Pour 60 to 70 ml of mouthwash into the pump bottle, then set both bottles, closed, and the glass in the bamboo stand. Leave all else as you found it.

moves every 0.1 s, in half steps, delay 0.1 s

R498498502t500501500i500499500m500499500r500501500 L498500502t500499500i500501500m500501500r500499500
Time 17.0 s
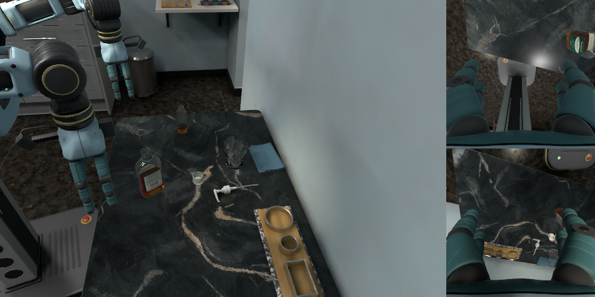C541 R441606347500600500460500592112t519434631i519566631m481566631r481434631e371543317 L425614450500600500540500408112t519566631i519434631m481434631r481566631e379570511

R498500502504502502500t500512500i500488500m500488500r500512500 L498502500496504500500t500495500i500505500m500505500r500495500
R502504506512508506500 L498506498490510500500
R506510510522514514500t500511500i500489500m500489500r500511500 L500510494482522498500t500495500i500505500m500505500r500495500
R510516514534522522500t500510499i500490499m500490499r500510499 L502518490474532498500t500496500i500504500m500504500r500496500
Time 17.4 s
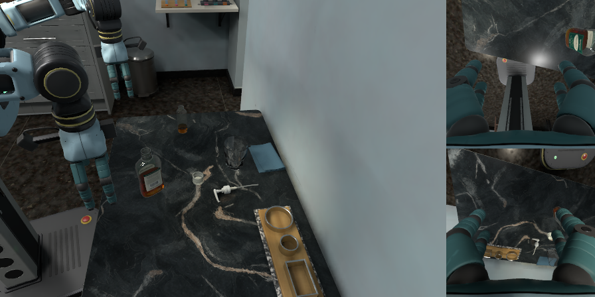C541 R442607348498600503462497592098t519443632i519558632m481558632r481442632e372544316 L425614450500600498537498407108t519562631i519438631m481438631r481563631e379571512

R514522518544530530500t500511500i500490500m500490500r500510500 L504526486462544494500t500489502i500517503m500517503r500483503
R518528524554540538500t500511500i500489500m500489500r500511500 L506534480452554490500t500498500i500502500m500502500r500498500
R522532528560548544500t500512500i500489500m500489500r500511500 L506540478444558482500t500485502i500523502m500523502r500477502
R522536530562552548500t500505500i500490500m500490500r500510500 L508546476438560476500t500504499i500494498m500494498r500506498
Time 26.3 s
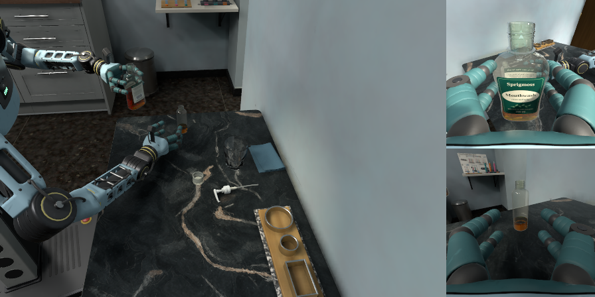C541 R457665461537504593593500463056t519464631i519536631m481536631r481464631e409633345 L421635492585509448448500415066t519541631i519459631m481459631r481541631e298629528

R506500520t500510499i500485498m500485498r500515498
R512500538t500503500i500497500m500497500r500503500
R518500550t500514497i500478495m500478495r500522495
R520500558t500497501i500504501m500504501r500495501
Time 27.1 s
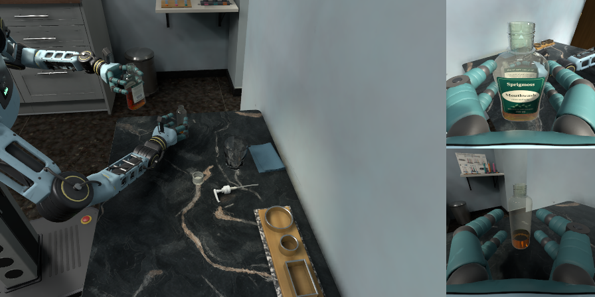C541 R462665475536504593593500464046t519469631i519530631m481530631r481470631e413634358 L421635492585509448448500415066t519541631i519459631m481459631r481541631e298629528

R508498522
Ri500501500m500501500
R500498504500498500500
hold
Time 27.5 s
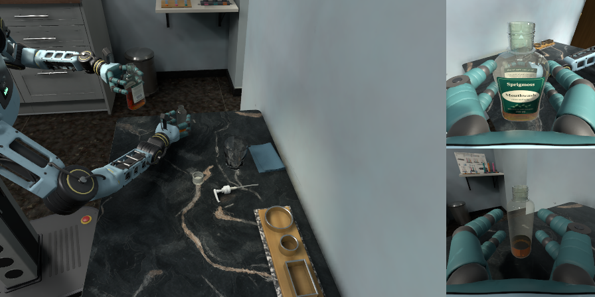C541 R464666479537504593593500463047t519468631i519532631m481531631r481468631e414634363 L421635492585509448448500415066t519541631i519459631m481459631r481541631e298629528

hold
hold
R500498498500502500500t500506500i500494500m500494500r500506500
R500498500t500512500i500488500m500488500r500512500
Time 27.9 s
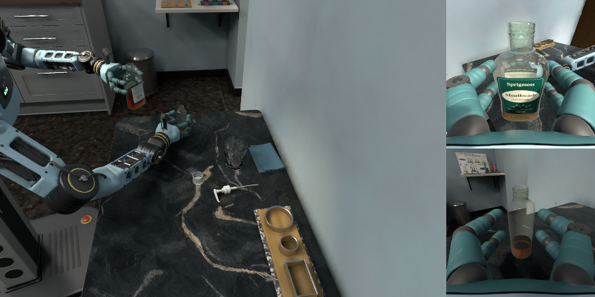C541 R464665479536504593593500464048t519468631i519532631m481532631r481468631e415634363 L421635492585509448448500415066t519541631i519459631m481459631r481541631e298629528

R500498500t500512500i500488500m500488500r500512500
Rt500513500i500488500m500488500r500512500
Rt500504499i500495499m500495499r500504499
Rt500509496i500485495m500485495r500513495
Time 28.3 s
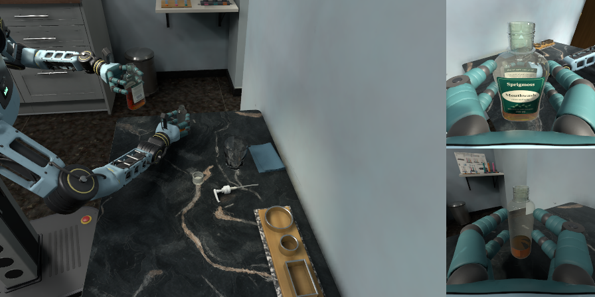C541 R464665479537504593593500463032t519477633i519525632m481525632r481476632e415634364 L421635492585509448448500415066t519541631i519459631m481459631r481541631e298629528

Rt500515493i500475490m500476490r500522491
Rt500517493i500474489m500474489r500524490
Rm500476490
R498498498500500502500i500476490
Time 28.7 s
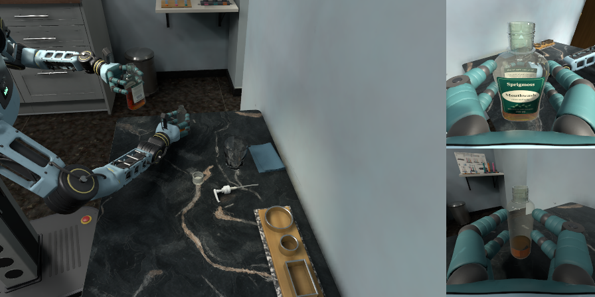C541 R464665479537504593593500463031t519477631i519523631m481523631r481477631e415634364 L421635492585509448448500415066t519541631i519459631m481459631r481541631e298629528

hold
hold
R498486498
R492472494
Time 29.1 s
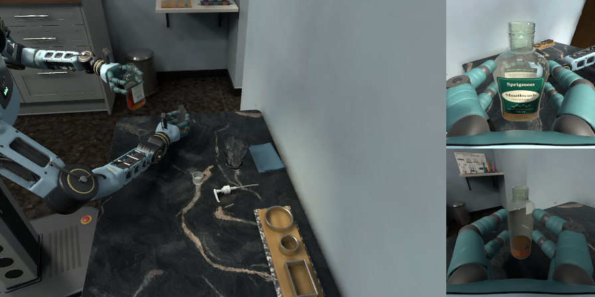C541 R464665479537505593593501463031t519477631i519524631m481524631r481477631e415634363 L421635492585509448448500415066t519541631i519459631m481459631r481541631e298629528

R474464480
R452466464
R432472450500500498500
R420476442
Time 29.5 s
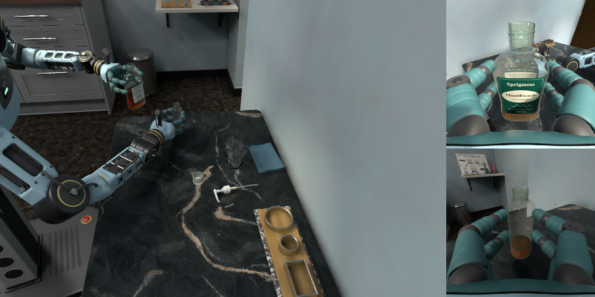C541 R459660476537505593593501463031t519477631i519524631m481524631r481477631e411636358 L421635492585509448448500415066t519541631i519459631m481459631r481541631e298629528

R416480438
R416482438
R422482444502500498500
R430484450
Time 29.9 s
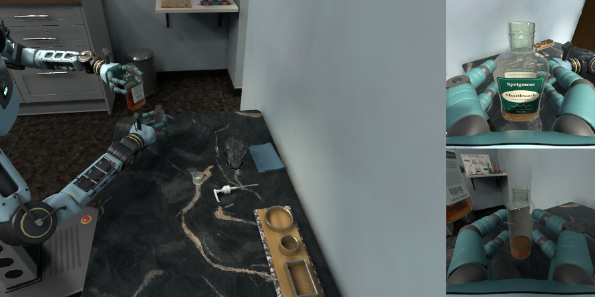C541 R445657465537506593593500463030t519477631i519524631m481523631r481477631e395643346 L421635492585509448448500415066t519541631i519459631m481459631r481541631e298629528

R446488462
R462492472
R478494486
hold
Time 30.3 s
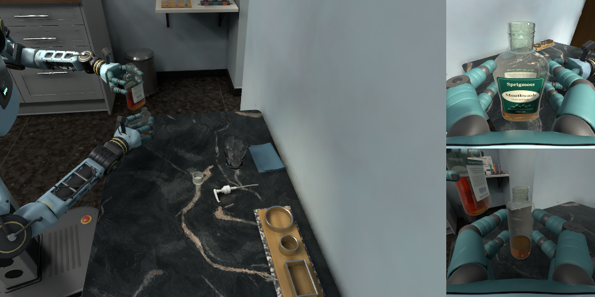C541 R436655458537505593593500463030t519477631i519524631m481523631r481477631e384643338 L421635492585509448448500415066t519541631i519459631m481459631r481541631e298629528

hold
hold
hold
B500496497
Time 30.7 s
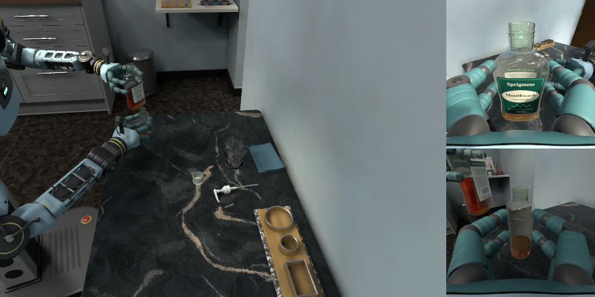C541 R435655458537505593593500463030t519477631i519524631m481523631r481477631e383643338 L421635492585509448448500415066t519541631i519459631m481459631r481541631e298629528

B502483487
B503468476
B503460469
B503461470
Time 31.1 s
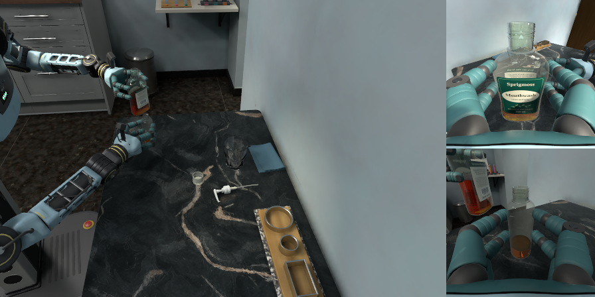C541 R441655445541505591591499459030t519477631i519524631m481523631r481477631e384643329 L429635480582509444443500418066t519541631i519459631m481459631r481541631e306629523

B502471477
B502486488
B507493489
B517488476
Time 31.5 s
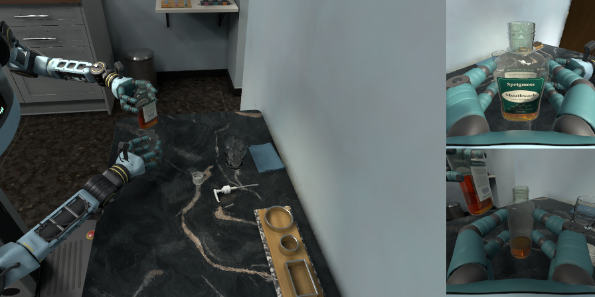C541 R448654427547504588588500453030t519477631i519524631m481523631r481477631e383643314 L438635463579509439439500421066t519541631i519459631m481459631r481541631e319629512

R504502498 B527479458
B536471445
B541467438
B541466437
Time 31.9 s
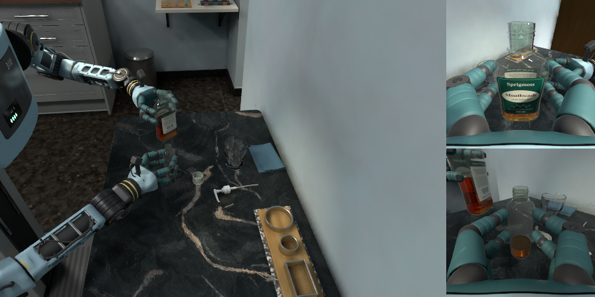C541 R466655407558505581581500442030t519477631i519524631m481523631r481477631e386643304 L460635443570509429429500430066t519541631i519459631m481459631r481541631e345629509

B537470442
B530476453
B521483468
B509492486
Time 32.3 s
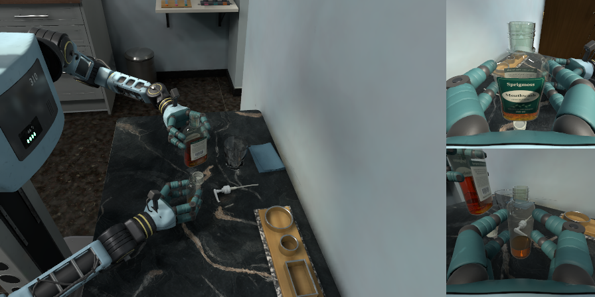C541 R483655378570505571571500430030t519477631i519524631m481523631r481477631e387643289 L484635414557509419418500443066t519541631i519459631m481459631r481541631e382629498

hold
hold
hold
hold
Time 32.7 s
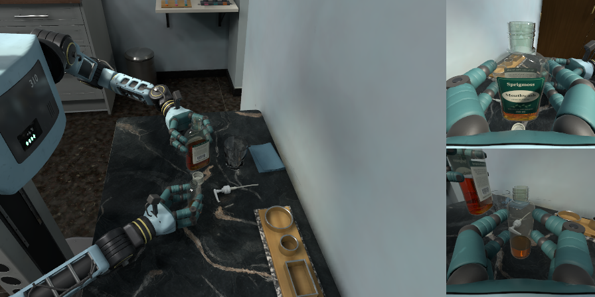C541 R483654376571504570570499429030t519477631i519524631m481523631r481477631e387643287 L484635413556509418417500444066t519541631i519459631m481459631r481541631e387629495

hold
hold
hold
hold
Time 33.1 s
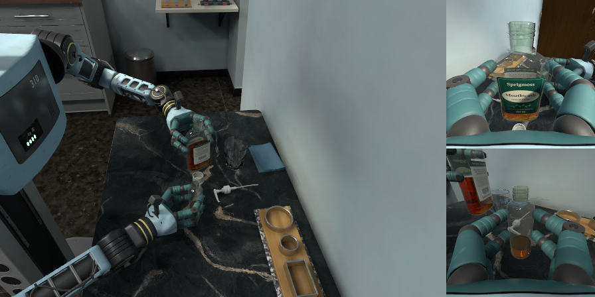C541 R484655376571505570570500429030t519477631i519524631m481523631r481477631e388643287 L485635412556509418417500443066t519541631i519459631m481459631r481541631e387629495

hold
L506500488504502498500
L512504476508502498500
L518506464518506496500
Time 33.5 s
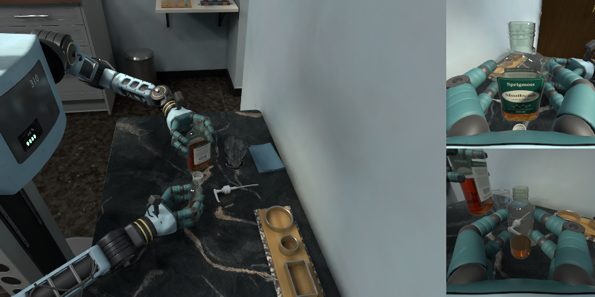C541 R483655376571505570570500429030t519477631i519524631m481523631r481477631e388643287 L485635411556510418417501444066t519541631i519459631m481459631r481541631e388629495

Rt500515495m500476490r500524490 L522506460528508492500
L520504466538512490500
L516502472544514488500
L512500478548516488500
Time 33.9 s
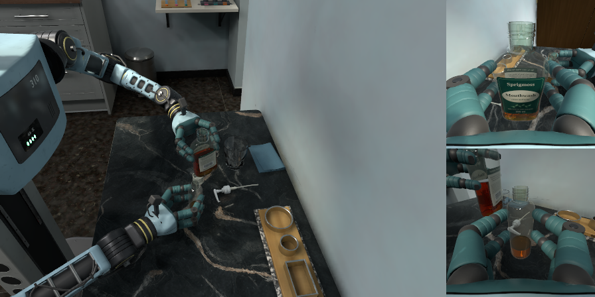C541 R484655376571505570570500429031t519477631i519524631m481523631r481477631e387643287 L489637405552522417415514450066t519541631i519459631m481459631r481541631e399625497

L512498482548516486500
L510498484548516486500
L508498484550514486500
L508498486550514486500
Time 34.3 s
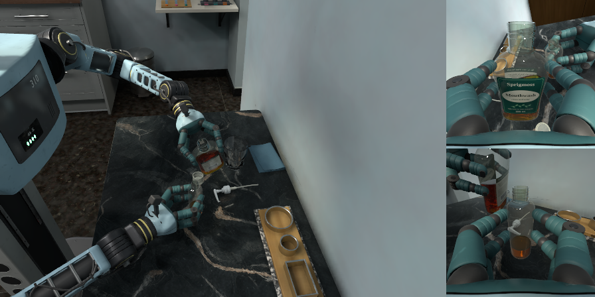C541 R484655376571505570570500429031t519477631i519524631m481523631r481477631e387643287 L492638401547541422412534466066t519541631i519459631m481459631r481541631e409621497

L508496486550514486500
L506496488548516488500
L504496486548516488500
L500498484548514486500i501526495m501526495r501474496
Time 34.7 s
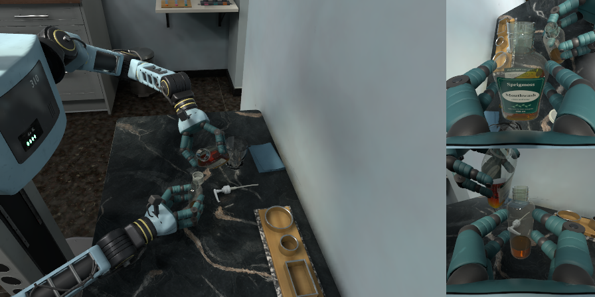C541 R484655376571505570570500429031t519477631i519524631m481523631r481477631e387643287 L493638399544560433414549487066t519541631i519459631m481459631r481541631e418620493

L498500482548510484500
L494500480542506484500
L490500480536502486500
L490500484526500490500
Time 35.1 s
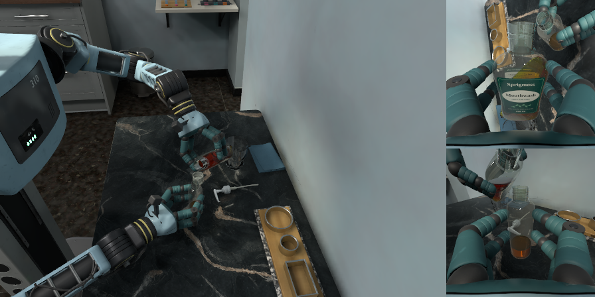C541 R484655376571505570570500429031t519477631i519524631m481523631r481477631e387643287 L493639396547572449418557507066t519541631i519459631m481460631r481541631e427619488

L492500488518500492500
L494498494
hold
hold
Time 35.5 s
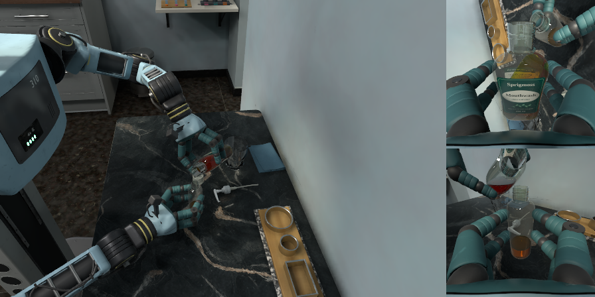C541 R484655376571505570570500429031t519477631i519524631m481523631r481477631e387643287 L492639394550575457421560512066t519541631i519459631m481460631r481541631e431619484

hold
hold
hold
L498496500508500496500
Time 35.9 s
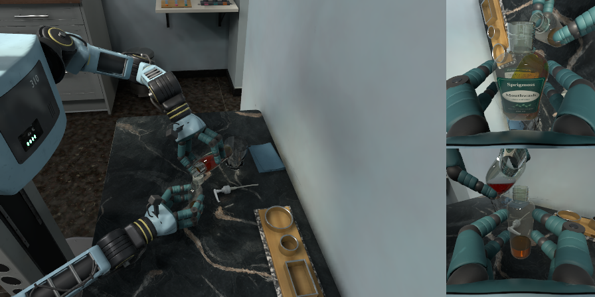C541 R484655376571505570570500429031t519477631i519524631m481523631r481477631e387643287 L492639394550575456421560513066t519541631i519459631m481460631r481541631e431619484

L498494500514500494500
L500492500518500492500
L500492500518500492500
L500494500516500492500
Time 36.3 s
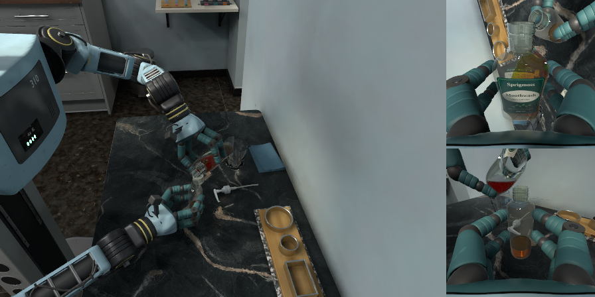C541 R484655376571505570570500429031t519477631i519524631m481523631r481477631e387643287 L492639395553576462423562517066t519541631i519459631m481460631r481541631e433618483

L498494500514500492500t500481498i500528495m500528495r500472495
L498496498514500494500
L498496498512500494500
L500496498510500496500
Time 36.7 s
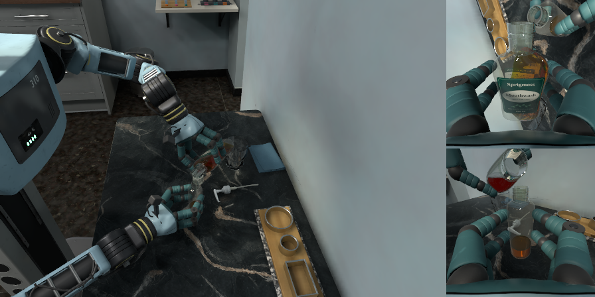C541 R484655376571505570570500429031t519477631i519524631m481523631r481477631e387643287 L493638395556577469426563523065t519541631i519459631m481460631r481541631e435617480

L498494500508500496500
L498494500
L498494500504500498500
L498496500504500498500
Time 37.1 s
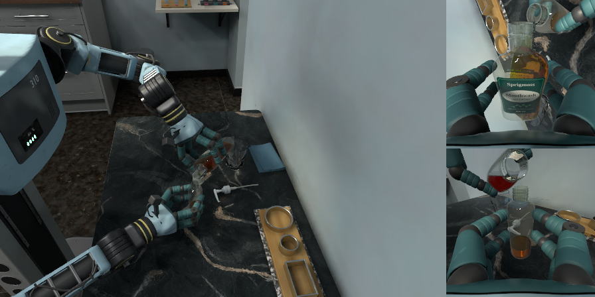C541 R484655376571505570570500429031t519477631i519524631m481523631r481477631e387643287 L493638395557577472427563526066t519541631i519459631m481460631r481541631e436617479

L498496500
hold
L496496500502500498500
hold
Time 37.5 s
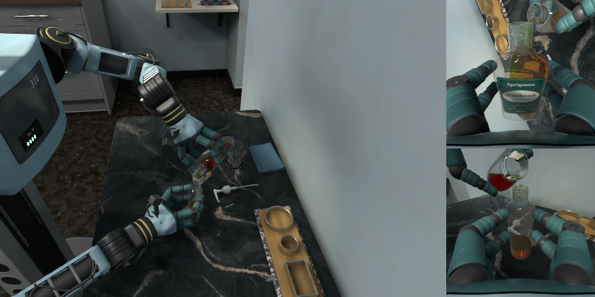C541 R484655376571505570570500429031t519477631i519524631m481523631r481477631e387643287 L493637394558577473427564526066t519541631i519459631m481460631r481541631e437616478

hold
L498498500
Rt500517494
hold
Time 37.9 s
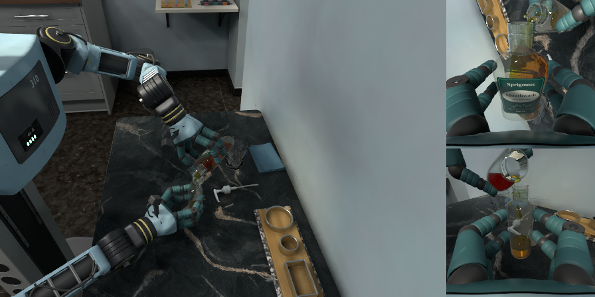C541 R484655376571505570570500429031t519477631i519524631m481523631r481477631e387643287 L493637394558577474428564527066t519541631i519459631m481460631r481541631e437616478

hold
hold
hold
hold
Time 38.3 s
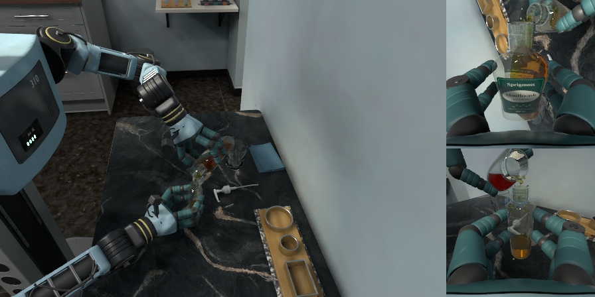C541 R484655376571505570570500429030t519477631i519524631m481524631r481477631e387643287 L493637394558577474428564527065t519541631i519459631m481460631r481541631e437616478

L498498500502500500500
L498496500
L498496500504500498500
hold
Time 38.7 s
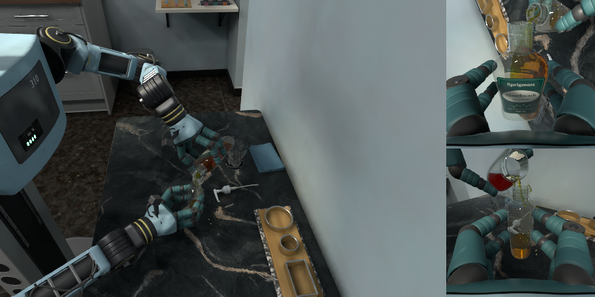C541 R484655376571505570570500429030t519477631i519524631m481524631r481477631e387643287 L493637394558577475428564527065t519541631i519459631m481460631r481541631e437616478

L498496500
hold
hold
hold
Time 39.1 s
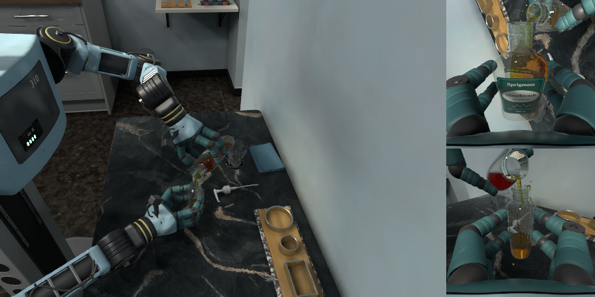C541 R484655376571505570570500429030t519477631i519524631m481524631r481477631e387643287 L493637394559577475428564528065t519541631i519459631m481460631r481541631e438616478

hold
L496496500502500500500
hold
hold
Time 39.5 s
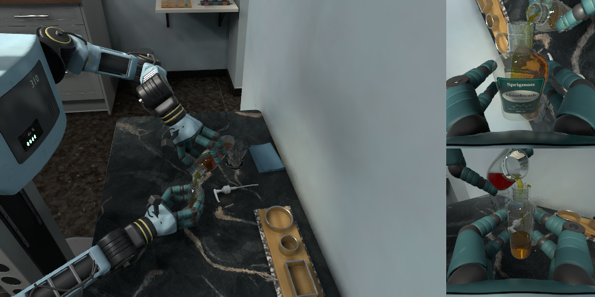C541 R484655376571505570570500429030t519477631i519524631m481524631r481477631e387643287 L493637394559577476428564528065t519541631i519459631m481460631r481541631e438616478

hold
hold
hold
hold
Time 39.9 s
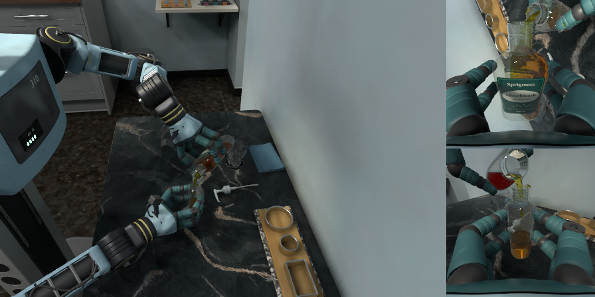C541 R484655376571505570570500429030t519477631i519524631m481524631r481477631e387643287 L493637394559577476428564528065t519541631i519459631m481460631r481541631e438616478

hold
L498498500502500498500
hold
hold
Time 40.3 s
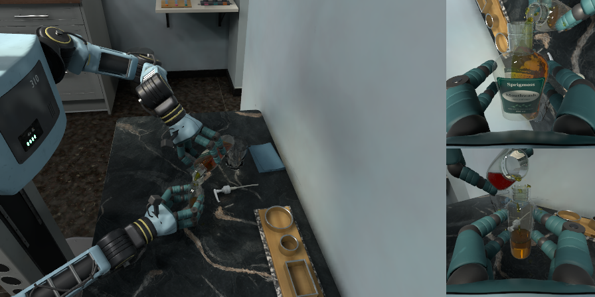C541 R484655376571505570570500429030t519477631i519524631m481524631r481477631e387643287 L493637394559577476428564529065t519541631i519459631m481460631r481541631e438616477

hold
hold
hold
hold
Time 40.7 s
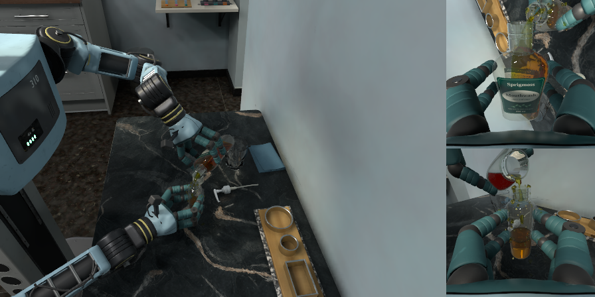C541 R484655376571505570570500429030t519477631i519524631m481524631r481477631e387643287 L493637394559577476429564529065t519541631i519459631m481460631r481541631e438616477

hold
L498496500502500498500
hold
hold
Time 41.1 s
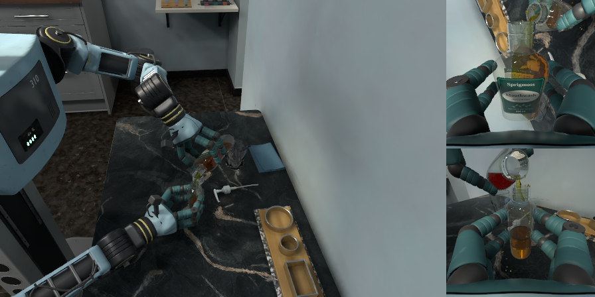C541 R484655376571505570570500429030t519477631i519524631m481524631r481477631e387643287 L493637394560577477429564529065t519541631i519459631m481460631r481541631e438616477

hold
hold
hold
L496498500502500500500
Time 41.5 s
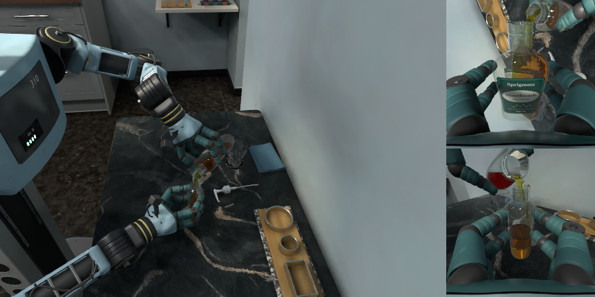C541 R484655376571505570570500429030t519477631i519524631m481524631r481477631e387643287 L493636394560577477429564529065t519541631i519459631m481460631r481541631e438616477

hold
hold
hold
hold
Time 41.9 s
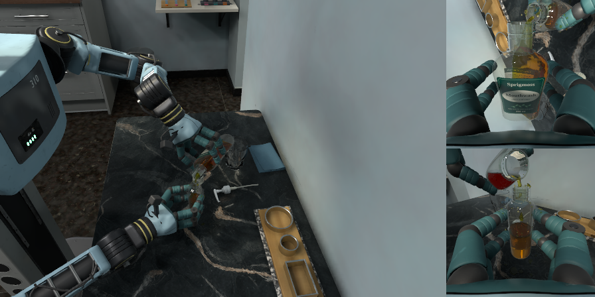C541 R484655376571505570570500429030t519477631i519524631m481524631r481477631e387643287 L493636394560577478429564530065t519541631i519459631m481460631r481541631e439616477

hold
hold
hold
hold
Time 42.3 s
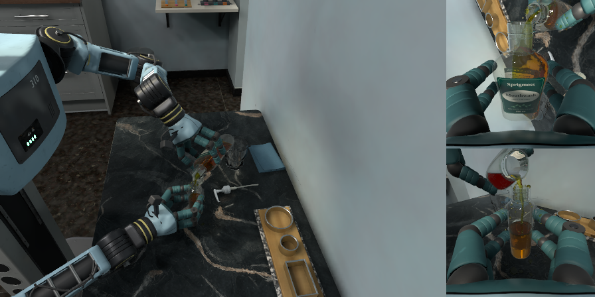C541 R484655376571505570570500429030t519477631i519524631m481524631r481477631e387643287 L493636394560577478429564530065t519541631i519459631m481460631r481541631e439616477

L498496500
hold
L498496500502500498500
hold
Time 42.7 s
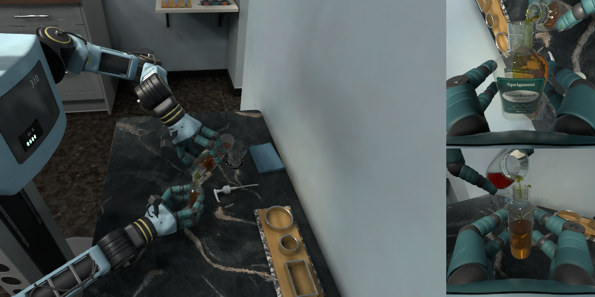C541 R484655376571505570570500429030t519477631i519524631m481524631r481477631e387643287 L493636394560577478429564530065t519541631i519459631m481460631r481541631e439615477

hold
hold
hold
hold
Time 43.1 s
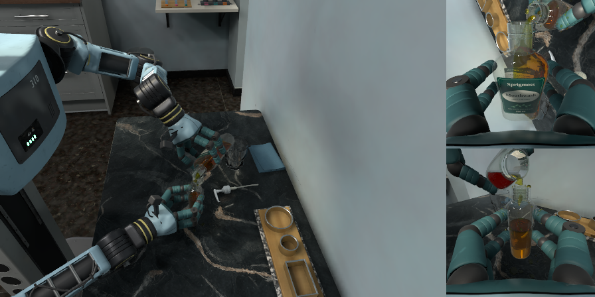C541 R484655376571505570570500429030t519477631i519524631m481524631r481477631e387643287 L493636394560577478430564530065t519541631i519459631m481460631r481541631e439615477

hold
hold
L498498500502500500500
hold
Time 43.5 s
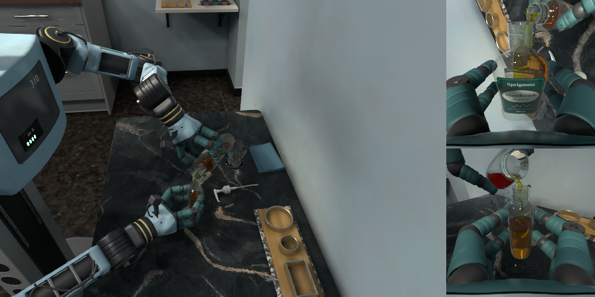C541 R484655376571505570570500429030t519477631i519524631m481524631r481477631e387643287 L493636394560577478429564530065t519541631i519459631m481460631r481541631e439615477

hold
hold
hold
hold
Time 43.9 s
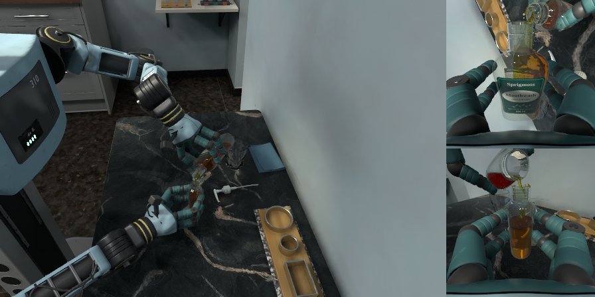C541 R484655376571505570570500429030t519477631i519524631m481524631r481477631e387643287 L493636394560577479429564531065t519541631i519459631m481460631r481541631e439615476

hold
L498496500502500498500
hold
hold
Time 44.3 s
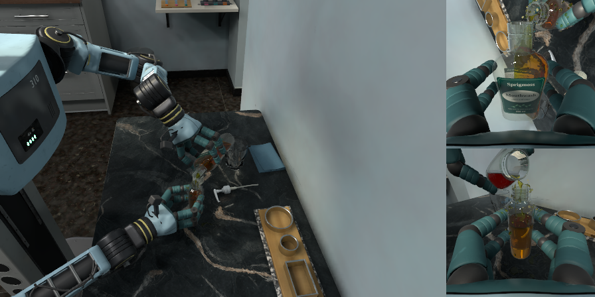C541 R484655376571505570570500429030t519477631i519524631m481524631r481477631e387643287 L493636394561577479430564531065t519541631i519459631m481460631r481541631e439615476

hold
hold
hold
hold
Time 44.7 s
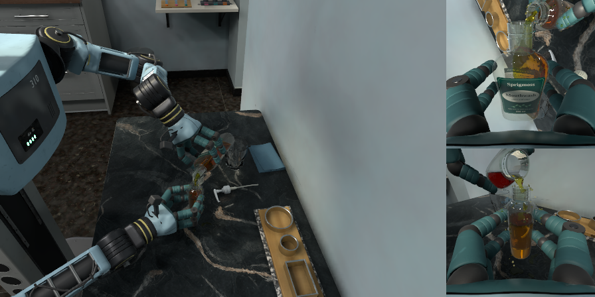C541 R484655376571505570570500429030t519477631i519524631m481524631r481477631e387643287 L493636394561577479430564531065t519541631i519459631m481460631r481541631e439615476

L498496502502500498500
hold
hold
hold
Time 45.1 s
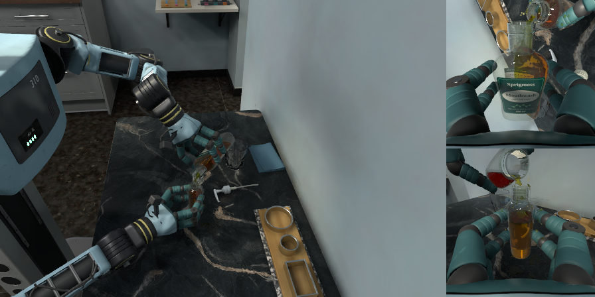C541 R484655376571505570570500429030t519477631i519524631m481524631r481477631e387643287 L493636394561576480430564532065t519541631i519459631m481460631r481541631e439615476

hold
hold
L496498500502500500500
hold
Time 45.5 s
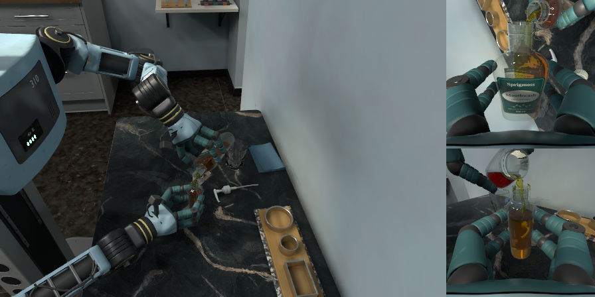C541 R484655376571505570570500429030t519477631i519524631m481524631r481477631e387643287 L493636394561576480430564532065t519541631i519459631m481460631r481541631e439615476

hold
L498498500
hold
hold
